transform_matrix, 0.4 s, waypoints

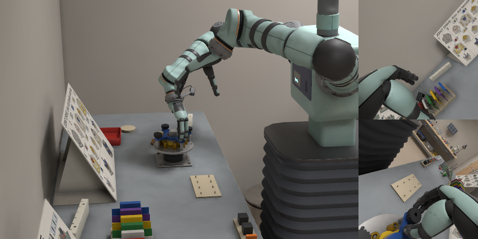R 425 -203 117, 1 0 -100, -15 99 -1, 33, tips 12 16 105, 18 62 106, 3 62 105. L 436 239 405, 0 0 -100, -100 0 0, 81, tips 13 10 103, 18 -89 104, 3 -90 105. Base. Camera 646 1688 859, -11 -94 -34, -99 11 0
right matrix: -0.989 -0.147 0.006 0.425 -0.147 0.989 -0.005 -0.203 -0.005 -0.005 -1.000 0.117; gripper: 0.033; thumb: 0.012 0.016 0.105; index: 0.018 0.062 0.106; middle: 0.003 0.062 0.105
left matrix: 0.002 -1.000 0.003 0.436 -1.000 -0.002 0.000 0.239 0.000 -0.003 -1.000 0.405; gripper: 0.081; thumb: 0.013 0.010 0.103; index: 0.018 -0.089 0.104; middle: 0.003 -0.090 0.105
base: 0.000 0.000 0.000

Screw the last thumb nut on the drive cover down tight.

right matrix: -0.516 -0.857 -0.002 0.425 -0.857 0.516 -0.001 -0.200 0.002 0.002 -1.000 0.116; middle: 0.003 0.062 0.106
left matrix: 0.001 -1.000 0.003 0.437 -1.000 -0.001 -0.001 0.239 0.001 -0.003 -1.000 0.404
